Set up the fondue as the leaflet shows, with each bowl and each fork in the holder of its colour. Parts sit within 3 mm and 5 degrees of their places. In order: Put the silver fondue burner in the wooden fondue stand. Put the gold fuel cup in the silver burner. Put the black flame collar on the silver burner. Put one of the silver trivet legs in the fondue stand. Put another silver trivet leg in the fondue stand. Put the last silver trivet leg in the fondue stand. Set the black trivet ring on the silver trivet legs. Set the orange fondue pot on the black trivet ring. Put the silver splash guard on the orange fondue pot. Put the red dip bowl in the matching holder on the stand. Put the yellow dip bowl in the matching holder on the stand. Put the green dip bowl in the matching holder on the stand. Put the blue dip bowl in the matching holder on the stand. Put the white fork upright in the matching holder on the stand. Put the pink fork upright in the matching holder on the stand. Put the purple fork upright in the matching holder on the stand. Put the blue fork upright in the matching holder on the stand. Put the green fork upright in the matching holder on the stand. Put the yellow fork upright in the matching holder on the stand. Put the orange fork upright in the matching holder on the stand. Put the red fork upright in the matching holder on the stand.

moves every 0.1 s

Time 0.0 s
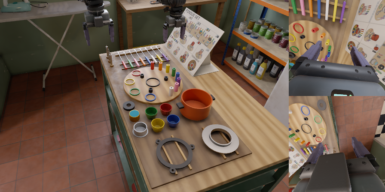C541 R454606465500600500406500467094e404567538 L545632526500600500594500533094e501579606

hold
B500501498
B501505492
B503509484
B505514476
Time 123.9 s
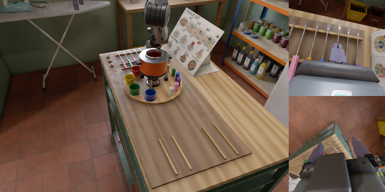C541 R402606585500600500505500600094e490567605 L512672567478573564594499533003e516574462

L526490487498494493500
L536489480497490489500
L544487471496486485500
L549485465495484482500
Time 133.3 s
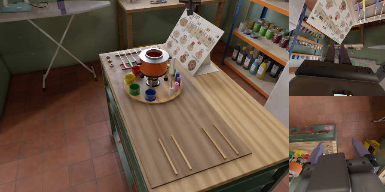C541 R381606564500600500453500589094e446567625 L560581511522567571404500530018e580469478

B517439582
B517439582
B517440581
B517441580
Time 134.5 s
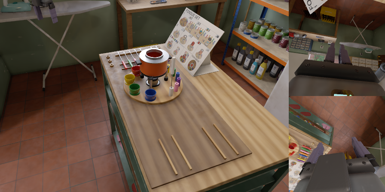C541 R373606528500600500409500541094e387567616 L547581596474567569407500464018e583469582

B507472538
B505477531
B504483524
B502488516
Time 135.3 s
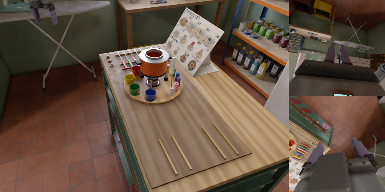C541 R375606521500600500405500530094e378567610 L540581609466567566411500454018e577469599

hold
hold
R500503500e500503500 L500503500e500503500
R500509500e500509500 L500509500e500509500
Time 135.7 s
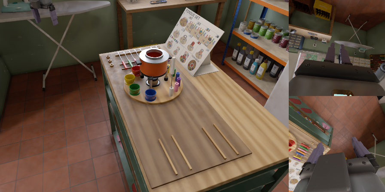C541 R375607521500600500405500530094e378567611 L540582609466567566411500454018e577470599

R500514500e500515500 L500514500e500514500
R500519500e500519500 L500518500e500518500
R500523500e500521500 L500523500e500522499
R500527500e500522501 L500527500e501526498
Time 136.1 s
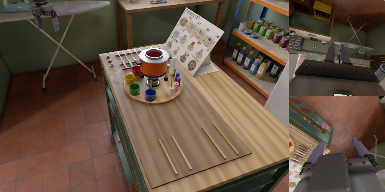C541 R375615521500600500405500530094e378575611 L539590609466567566411500454018e577478599

R500524500e500521501 L500524500e501524499
R500520500e500520500 L500521500e500521500
R500519500e500520500 L500520500e500520500
R500521500e500520500 L500521500e500520500
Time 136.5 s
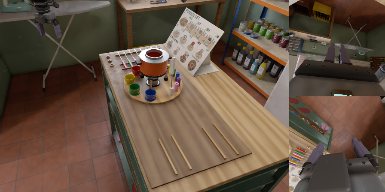C541 R375626521500600500405500530094e378584611 L539601609466567566411500454018e577488599

R500520500e500520500 L500519500e500519500
R500519500e500520500 L500519500e500519500
R500518500e500520500 L500519500e500519501
R500519500e500520500 L500520500e500520501
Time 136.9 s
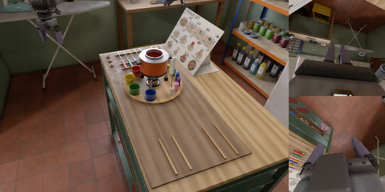C541 R375635521500600500405500530094e378593611 L539610609466567566411500454018e577497599

R500520500e500520500 L500520500e500520500
R500520500e500520500 L500520500e500520500
R500521500e500520500 L500520500e500520500
R500520500e500520500 L500519500e500519500
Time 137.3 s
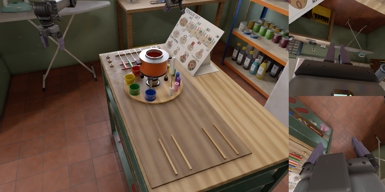C541 R375644521500600500405500530094e378602611 L539619609466567566411500454018e577506599

R500520500e500520500 L500520500e500519500
R500519500e500520500 L500519500e500519500
R500518500e500520500 L500519500e500519501
R500516500e500520500 L500516500e499517502
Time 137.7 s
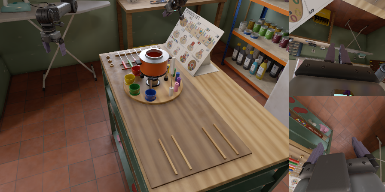C541 R375652521500600500405500530094e378611611 L539627609466567566411500454018e577514599

R500512500e500517499 L500512500e499513503
R500506500e500509499 L500506500
hold
hold
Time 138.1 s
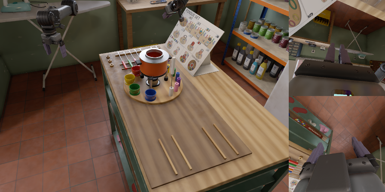C541 R375654521500600500405500530094e378616610 L539629609466567566411500454018e577518599

hold
hold
L497502497501496496505
L493505493503492492500
L488507489505488489500
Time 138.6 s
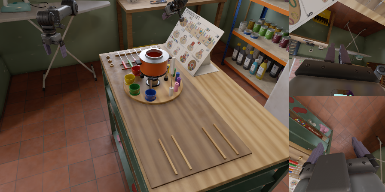C541 R375655521500600500405500530094e378615610 L539630608466568566413505450018e577519599

L485509486507484486500
L483511484508481482500
L481512482508480480500
L480512481508479480500
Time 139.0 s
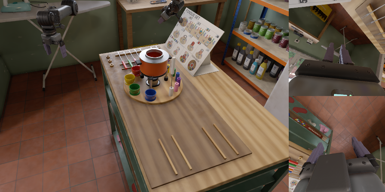C541 R375655521500600500405500530094e378616611 L531635600466569564436533431023e579527595

L480512482508478480500
L480512482508478480500
L481512482509479480500
L481512482509479480500
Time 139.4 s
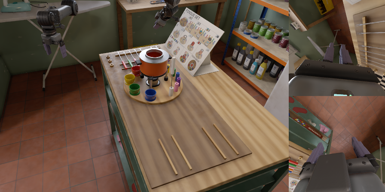C541 R375655521500600500405500530094e378616611 L522640592467571562475557422023e578538590

L481512482508478480500
L481512482508478480500
L481512482509479480500
L481512483509479480500
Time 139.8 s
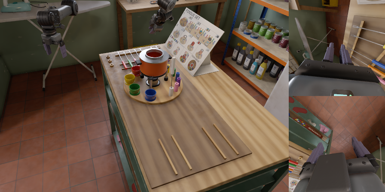C541 R375655521500600500405500530094e378616611 L514645584469573561519568429023e576550584

L481512482508479480500
L481512482508479480500
L480512482509478480500
L480511482509478480500e484521481
